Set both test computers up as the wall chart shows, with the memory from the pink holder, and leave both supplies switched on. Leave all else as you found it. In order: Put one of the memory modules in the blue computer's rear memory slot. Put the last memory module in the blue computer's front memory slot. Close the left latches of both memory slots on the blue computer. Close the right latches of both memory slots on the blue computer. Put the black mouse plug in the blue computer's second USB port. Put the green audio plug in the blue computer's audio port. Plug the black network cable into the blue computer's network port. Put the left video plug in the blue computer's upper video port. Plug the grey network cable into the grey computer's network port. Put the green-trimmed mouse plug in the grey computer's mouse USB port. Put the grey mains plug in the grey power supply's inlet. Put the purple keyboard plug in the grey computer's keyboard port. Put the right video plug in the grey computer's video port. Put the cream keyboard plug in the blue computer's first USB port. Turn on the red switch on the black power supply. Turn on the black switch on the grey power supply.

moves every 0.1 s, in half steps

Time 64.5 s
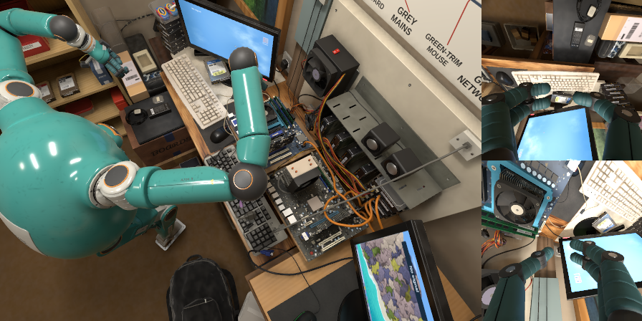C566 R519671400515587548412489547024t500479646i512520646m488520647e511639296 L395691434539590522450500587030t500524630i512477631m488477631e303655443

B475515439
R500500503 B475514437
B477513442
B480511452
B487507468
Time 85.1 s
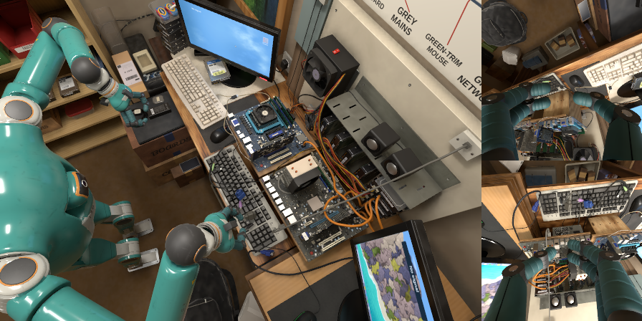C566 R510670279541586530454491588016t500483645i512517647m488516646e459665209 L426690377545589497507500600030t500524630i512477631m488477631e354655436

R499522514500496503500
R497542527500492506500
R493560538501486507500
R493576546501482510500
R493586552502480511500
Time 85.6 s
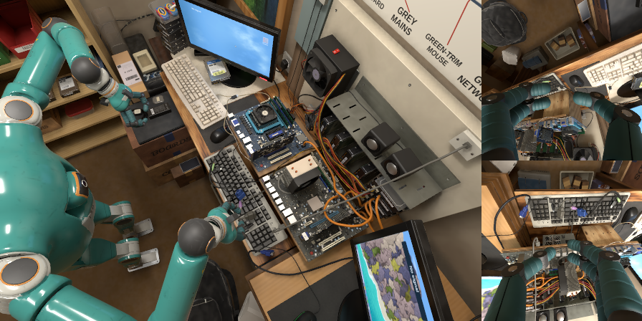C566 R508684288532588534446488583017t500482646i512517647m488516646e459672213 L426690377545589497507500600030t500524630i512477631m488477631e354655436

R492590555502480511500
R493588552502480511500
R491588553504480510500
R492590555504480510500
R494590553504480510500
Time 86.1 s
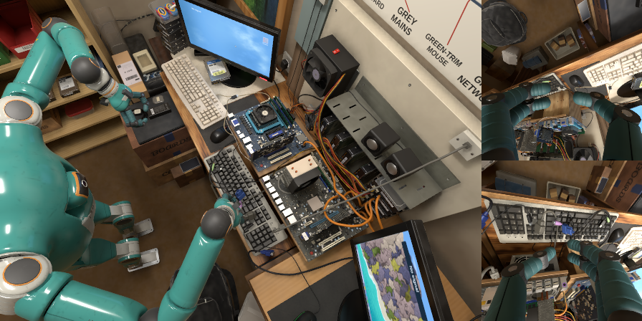C566 R506709303515590541432479571017t500482646i512517647m488516646e460685221 L426690377545589497507500600030t500524630i512477631m488477631e354655436

R494588553504480510500
R494578548504482507500
R493564541505484506500
R495546528504488504500
R497532518501494504500
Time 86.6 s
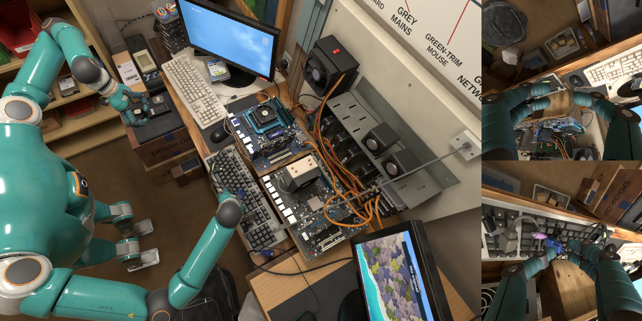C566 R504728315501589545424471558017t500482646i512517647m488516646e459694231 L426690377545589497507500600030t500524630i512477631m488477631e354655436

R499514508
R500502503500500500500
hold
hold
R504508499507504502500t500501500i500499500
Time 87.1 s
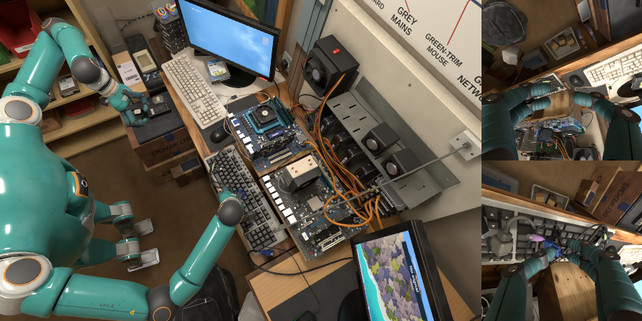C566 R504730316500589546424470557017t500482646i512517647m488516646e459695232 L426690377545589497507500600030t500524630i512477631m488477631e354655436

R507518499514508504500t500505498i500496499m500497499
R506530500518512505500t500501500i500499500m500499500
R505534506518512505500t500506498i500496499m500496499
R499534511513508502500t500499501i500500501m500500501
R495530515506504500500
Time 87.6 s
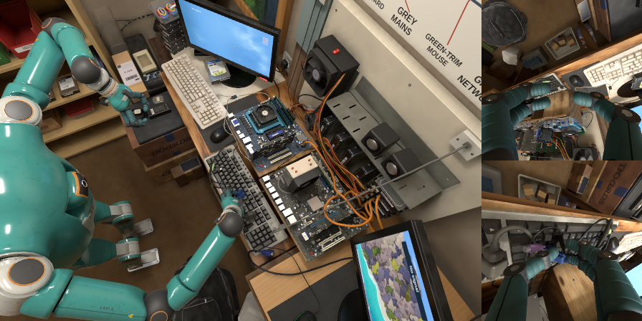C566 R505738318501582558430460559011t500486645i512514647m488514646e455702229 L426690377545589497507500600030t500524630i512477631m488477631e354655436

R493522514i500502500
R495516510
R497510505
hold
hold
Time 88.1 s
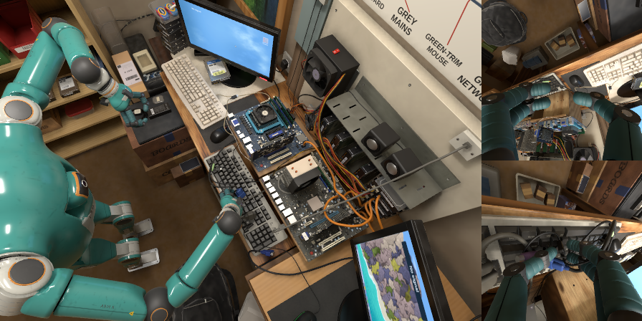C566 R504741320502582558430459559014t500484646i512515646m488515647e454704231 L426690377545589497507500600030t500524630i512477631m488477631e354655436

Rt500504500i500496500m500495499
Rt500505500m500494499
Rt500505500i500496500m500494500
Rt500505500i500495500m500495500
Rt500500499m500501500
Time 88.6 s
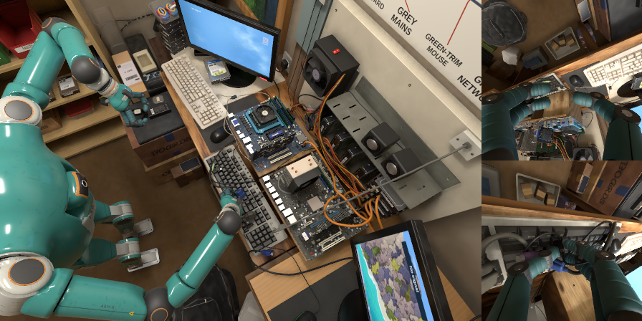C566 R504741320502582558430459559004t500489646i512510647m488510647e454704231 L426690377545589497507500600030t500524630i512477631m488477631e354655436

Rt500499499i500495500
Rt500509496i500495498m500493497
Rt500524488i500485492m500481492
Rt500527486i500482490m500479490
Rt500525485i500480489m500481490
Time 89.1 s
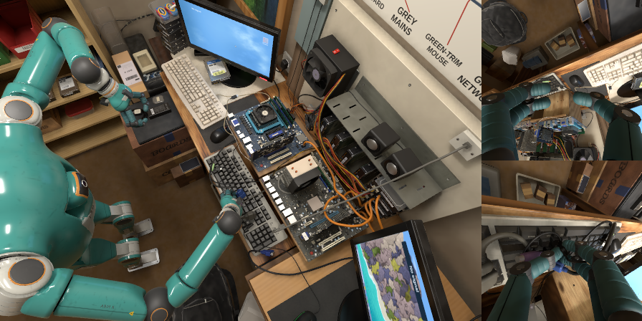C566 R504741320502582558430459559000t500494644i512509646m488502644e454704231 L426690377545589497507500600030t500524630i512477631m488477631e354655436

Rt500526484i500478488m500482490
R500498500i500477488
hold
R500492500
R500484500
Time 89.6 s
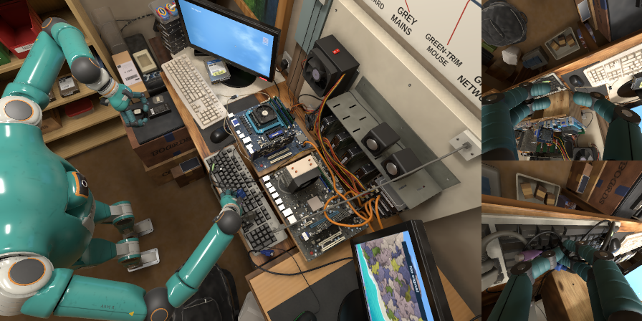C566 R504740320502582558430459559000t500495643i512510646m488500643e454704230 L426690377545589497507500600030t500524630i512477631m488477631e354655436

R500472500
R500464500
R500468500
R500478500
hold
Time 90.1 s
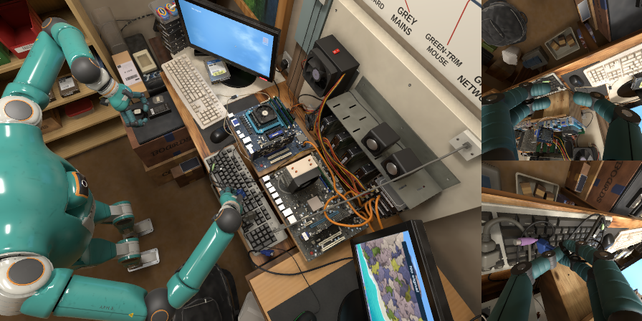C566 R504733320502582558430459559000t500495643i512510646m488500643e456701230 L426690377545589497507500600030t500524630i512477631m488477631e354655436

R500496500
hold
R500500500
R499500499
R490492498498498494500
R482480497494496487500
R470466497489494475500
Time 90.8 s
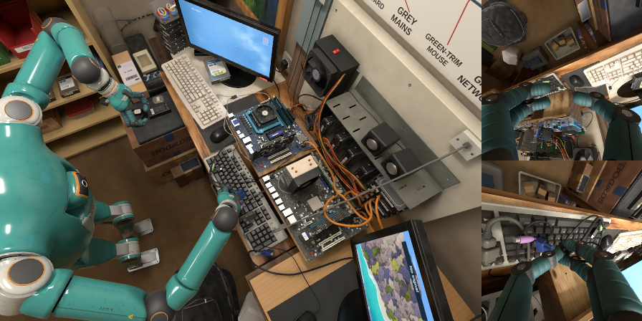C566 R503731319504582557428463559000t500495643i512510646m488500643e456700228 L426690377545589497507500600030t500524630i512477631m488477631e354655436

R462454499484492466500
R457446503481490458500
R461442510480486451500
R470442521481486448500
R481446530483486448500
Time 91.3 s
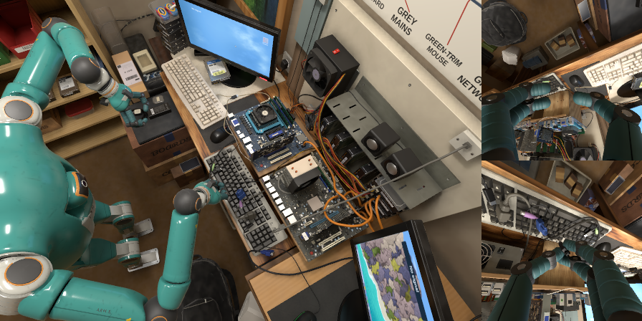C566 R493716321535583543416508553000t500495643i512510647m488500643e459692227 L426690377545589497507500600030t500524630i512477631m488477631e354655436

R490452543488484447500
R498458552489484445500
R505464563492484446500
R511470573494484444500
R516478579496484445500
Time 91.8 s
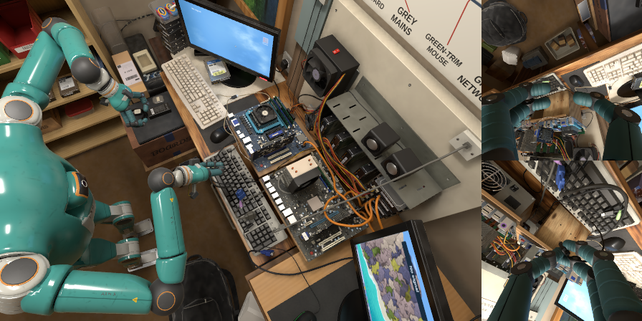C566 R494704337567560543426555538000t500495643i512510647m488500643e463688240 L426690377545589497507500600030t500524630i512477631m488477631e354655436

R519486585500484446500t500526483i500475487m500484491
R521494581502486451500t500529479i500472484m500481488
R520498571501488459500t500532476i500469482m500478486
R514502552502490472500t500533474i500467480m500477485
R511504533503494482500
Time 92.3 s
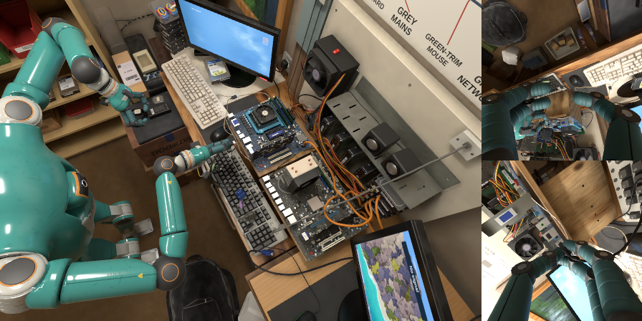C566 R499701356580531552449581530000t500497643i512510647m488499642e462691253 L426690377545589497507500600030t500524630i512477631m488477631e354655436

R506504516502496490500t500530476i500468481m500480487
Rt500526482i500472485m500486491
Rt500522485i500475487m500489493
hold
hold
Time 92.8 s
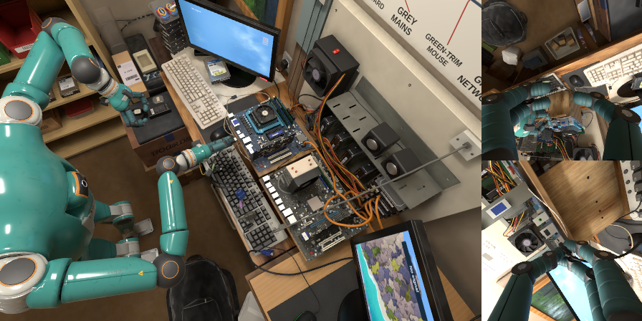C566 R500702359580525554454584530000t500497642i512511647m488496642e461691253 L426690377545589497507500600030t500524630i512477631m488477631e354655436

hold
R503498500501500504500
R507496502505502512500
R510494502507502517500
R511496504507500520500
